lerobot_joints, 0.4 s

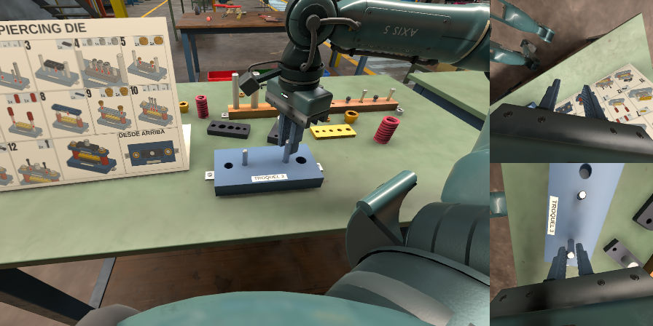R joints 136 71 -118 126 -69 95 -35, 333 -291 77, -1 -1 -100, 100 -3 -1, 19. L joints 136 35 -102 94 128 -103 -11, 400 151 231, 0 0 -100, 94 35 0, 40. Torso joints 248. Base. Head -32 43. Camera 100 -44 331, 62 -39 -68, -53 -85 0
{"right_j1.pos": 136.1, "right_j2.pos": 70.7, "right_j3.pos": -117.8, "right_j4.pos": 126.2, "right_j5.pos": -69.0, "right_j6.pos": 95.5, "right_j7.pos": -35.4, "right_grip.pos": 17, "left_j1.pos": 136.0, "left_j2.pos": 35.0, "left_j3.pos": -102.0, "left_j4.pos": 93.6, "left_j5.pos": 128.3, "left_j6.pos": -103.0, "left_j7.pos": -10.8, "left_grip.pos": 37, "t1.pos": 247.9, "forward.pos": 0.0, "left.pos": 0.0, "turn_left.pos": 0.0, "pan.pos": -32.0, "tilt.pos": 43.0}

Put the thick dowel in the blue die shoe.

{"right_j1.pos": 137.5, "right_j2.pos": 69.9, "right_j3.pos": -115.9, "right_j4.pos": 124.6, "right_j5.pos": -66.5, "right_j6.pos": 97.9, "right_j7.pos": -35.5, "right_grip.pos": 17, "left_j1.pos": 135.9, "left_j2.pos": 35.0, "left_j3.pos": -102.0, "left_j4.pos": 93.7, "left_j5.pos": 128.3, "left_j6.pos": -103.0, "left_j7.pos": -10.8, "left_grip.pos": 37, "t1.pos": 248.0, "forward.pos": 0.1, "left.pos": 0.1, "turn_left.pos": 0.0, "pan.pos": -32.0, "tilt.pos": 43.0}
